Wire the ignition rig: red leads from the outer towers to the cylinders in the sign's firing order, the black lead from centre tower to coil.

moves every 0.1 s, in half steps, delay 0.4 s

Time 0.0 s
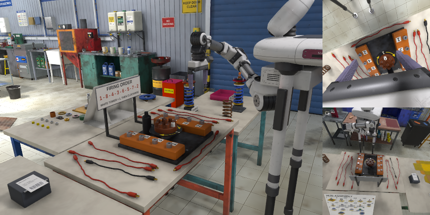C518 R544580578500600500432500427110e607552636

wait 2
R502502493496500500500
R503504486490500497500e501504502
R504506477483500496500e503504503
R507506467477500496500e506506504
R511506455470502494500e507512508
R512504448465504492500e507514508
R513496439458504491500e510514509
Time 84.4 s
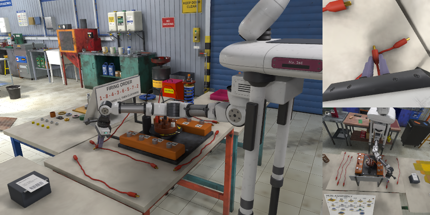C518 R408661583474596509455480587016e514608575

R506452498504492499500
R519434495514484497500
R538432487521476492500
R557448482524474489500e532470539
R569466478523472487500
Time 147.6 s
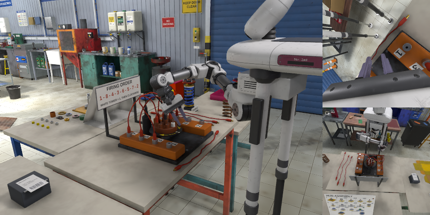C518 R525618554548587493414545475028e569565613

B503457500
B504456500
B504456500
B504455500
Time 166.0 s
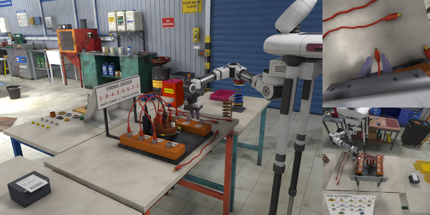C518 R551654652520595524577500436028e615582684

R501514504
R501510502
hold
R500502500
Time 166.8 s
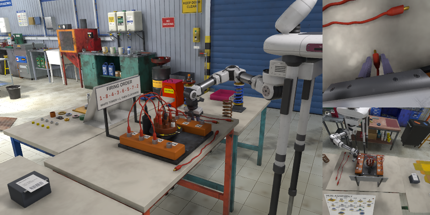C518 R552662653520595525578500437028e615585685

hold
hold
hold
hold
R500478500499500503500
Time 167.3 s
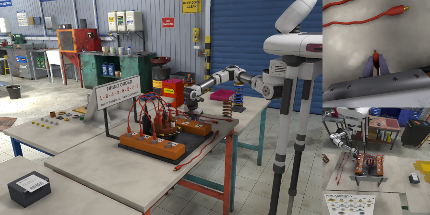C518 R552662653520595525578500437016e615585685

R500458500495498504500
R498446507489494511500e539476513
R494450513481488518500e557486519
R492470518477482519500e564506522
R492492518477480518500e559522520
R491494516473482515500
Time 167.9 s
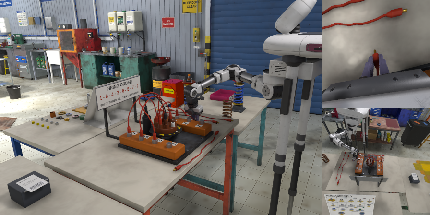C518 R552656653518596523578500438016e619582686

R495484510471484513500
R500468504468486510500
R502454499464490507500
R500440494464496505500e523514504
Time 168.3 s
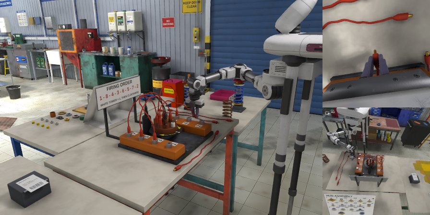C518 R550651656503600508585501448016e632585690

R500432489465502503500
R501428485467510502500
R497430480467516504500
R490436474470520505500e509504501
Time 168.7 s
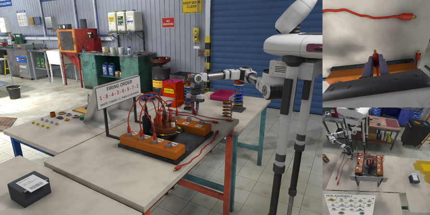C518 R550644657497599486589497455016e639590692

R486446469474524506500
R480462460484528508500
R478478453492530514500
R475496445499530520500e522502502
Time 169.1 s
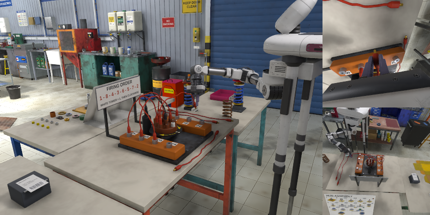C518 R549628653491591460586487450016e642592692

R472514444503528525500e520504501
R472528449502520523500e510512503
R471536458501514519500
R475534469499508513500
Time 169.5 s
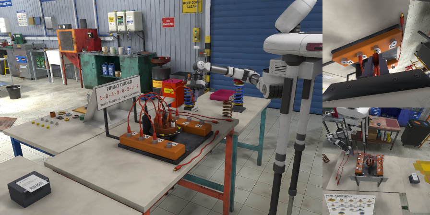C518 R545621644475586455575488435016e646592692

R484526480497504508500
R492516490497502503500
R495508498
R497504499
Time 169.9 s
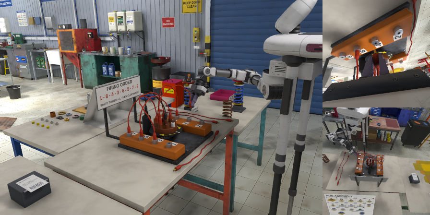C518 R539627634456581461566500425016e646596692

hold
hold
hold
hold
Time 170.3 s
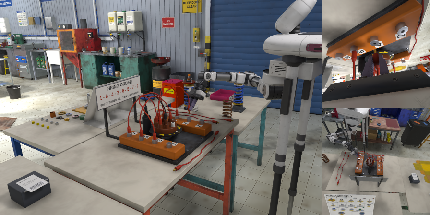C518 R537630632454579460565500424016e646598692

R501512497
R502522495
R502526495501500502500
R501524497e506510500
R500518500e504504500
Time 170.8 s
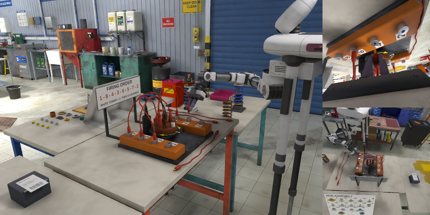C518 R537631632454579460565500424016e646599692

R500514500
R500514500
R500512500
hold
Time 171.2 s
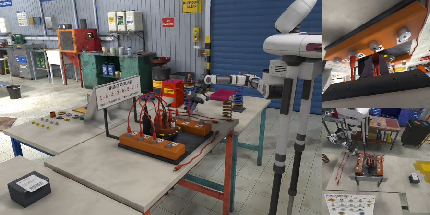C518 R537636631453579461565501424016e646601692

hold
hold
R501512502
R501520502
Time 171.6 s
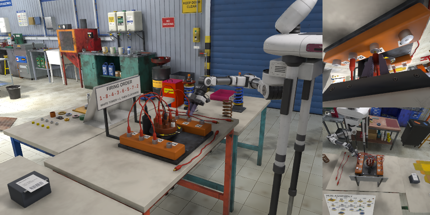C518 R537638631453579460565501424016e647602692

R501520502501500497500
R501520502502500495500
R501516502
R501514502502500499500
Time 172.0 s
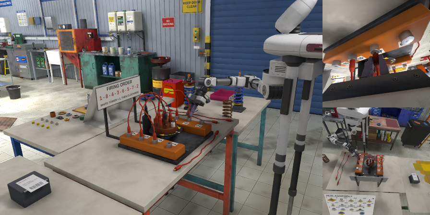C518 R537639631453579460565501424016e647603692

R501514502500500500500
hold
hold
R501506502
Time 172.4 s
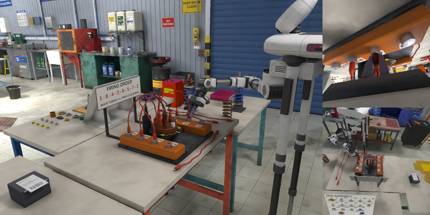C518 R537640631453579460565501424016e647604692

R501500502
R501498502
hold
hold
hold
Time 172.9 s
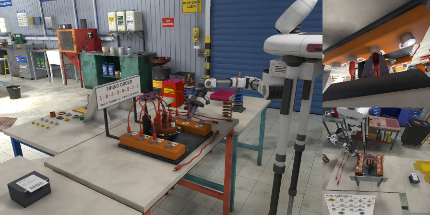C518 R537640631453578460565500424016e647604692

R501500502502500499512
hold
R501502502
hold
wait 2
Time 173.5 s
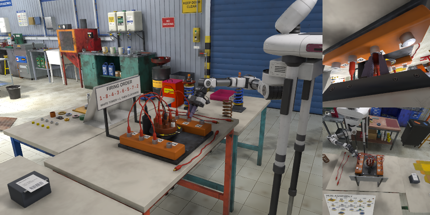C518 R537640631453579460565500424016e647604692

hold
hold
R515484511e518488502
R528470523499502498500e536482503
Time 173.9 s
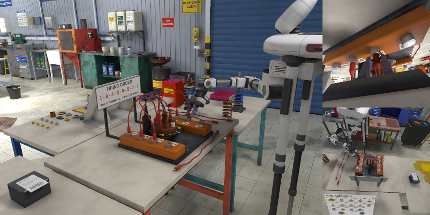C518 R537641631454579461565501424028e647604692

R538466532495508487500e529472502
R538474532490514474500e520466503
R534486532492518467500
R530498527495520465500
R526508524498520467500
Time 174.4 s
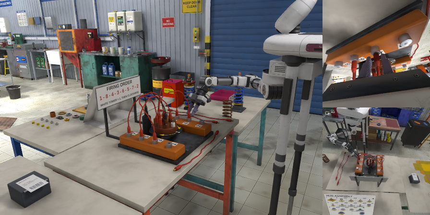C518 R541636634454580461564499423028e652600692

R526514522498520467500
R525516525498522467500
R525516525498522467500
R524512523498520467500
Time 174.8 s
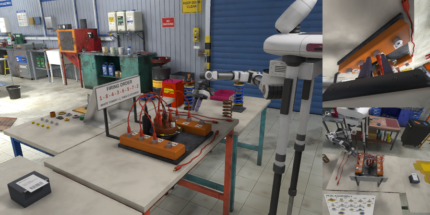C518 R548634640467586461553483417028e652594693

R524510523498520467500e481468496
R526510524498522467500
R526508524498522467500
R526508524498520467500
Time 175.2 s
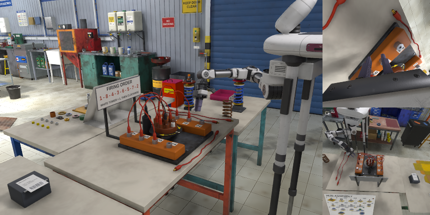C518 R554637646485592464531470410028e649588692

R526508522500520466500
R526510522500522468500
R526512522500522468500
R527512520498520467500e481486496
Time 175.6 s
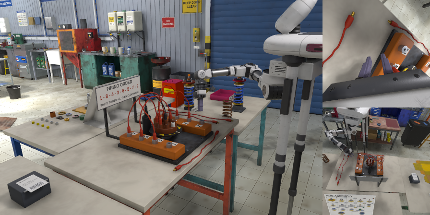C518 R559639651502593463508463407028e646583692

R525512520500520466500
R525512520500520468500
R525510520500520468500
R523508521498522467500
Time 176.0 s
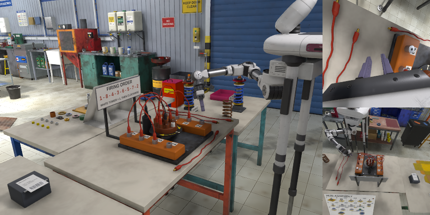C518 R565641656519590461484464408028e643580691

R522506524498522467500
R524504523498520467500
R524504523500520466500
R525510520502520465500e481500496
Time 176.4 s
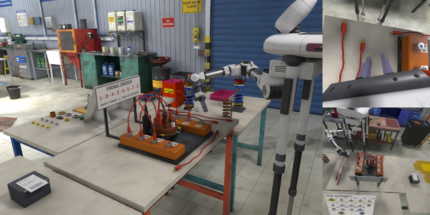C518 R570644660534584457462470412028e639580691

R525518514502518467500
R522526507502514471500
R518532502503512475500
R514530497504508481500
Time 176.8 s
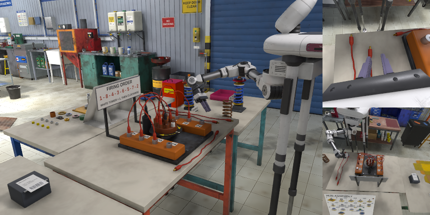C518 R575645665546573450443482420028e636580690

R509524495502504489500
R505516496502502493500
R504510499
hold
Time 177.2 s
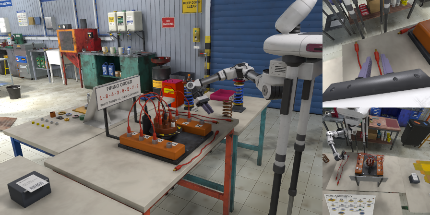C518 R580650666555564446432496426028e633584690

hold
hold
hold
hold
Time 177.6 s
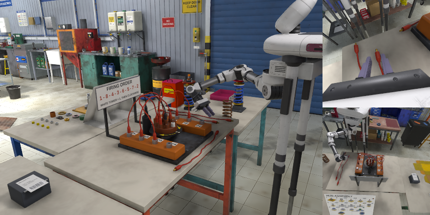C518 R581653666557562446431500427028e632585690

R508512488500496500500
R517524476500494500500e503502501
R517530476500494500500
R513530484
R509528490
R507522495
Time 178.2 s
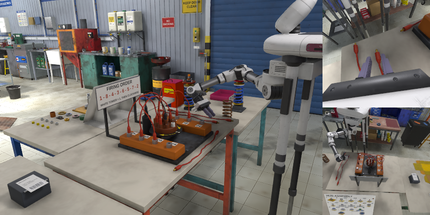C518 R582655664558562447433500426028e632586690

R505514496
R503508497
R502504499
R500502500
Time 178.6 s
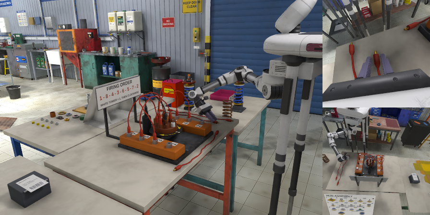C518 R585661661559562448434500425028e633588691

hold
R500500500500500500472
hold
hold
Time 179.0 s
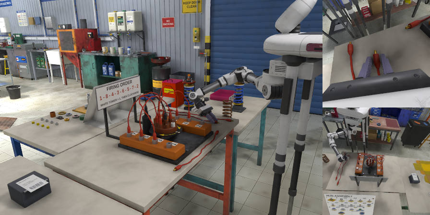C518 R585663660559562448434500425028e634589691

hold
hold
hold
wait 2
R499478498503500501500
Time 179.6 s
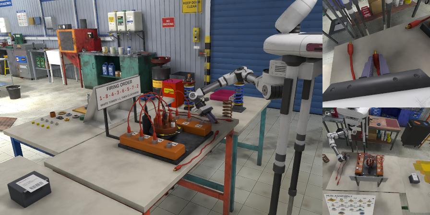C518 R585663660559562448434500425016e634589691

R496454495505500507500
R485432482510498515500e516438496
R473422468518498523500
R459430449522498528500
R450444436522500530500
R442456428520500531500
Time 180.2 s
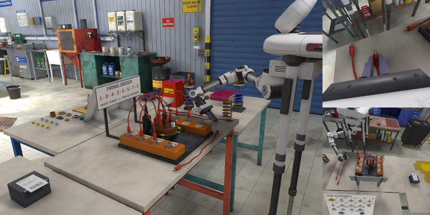C518 R585656660557565450434499425016e636582691

R441462424521498533500e483474489
R441462424523498532500e476476488
R442460428522500530500e470484488
R441460431520500531500e463488487
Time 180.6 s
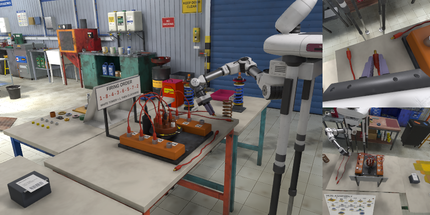C518 R575643648542583462435498424016e636569688

R441464431520498531500e456496487
R435468433523498532500e445494480
R432472434523498532500e435498476
R427476434522498530500e426498469
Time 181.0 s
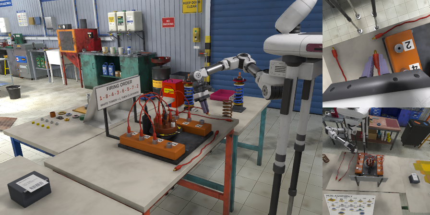C518 R563634633522595478437496422016e629565685

R423480433522498530500e416502460
R418484431523500532500e413502452
R417486429523498532500e410508445
R420486426522498530500e410506434
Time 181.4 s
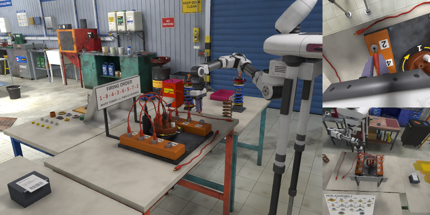C518 R549628619500600494439495421016e615565680

R419484424522498530500
R419484428525498531500e422496421
R419488441524498529500e430508424
R424496465521498526500
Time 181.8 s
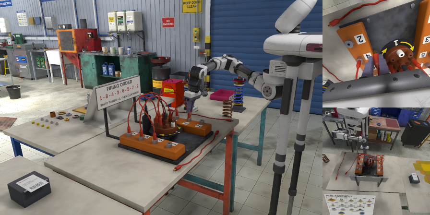C518 R531624604478597511441495419016e596566668

R433502487517500521500
R450504504513500517500
R466506511508500510500
R481504512504500505500
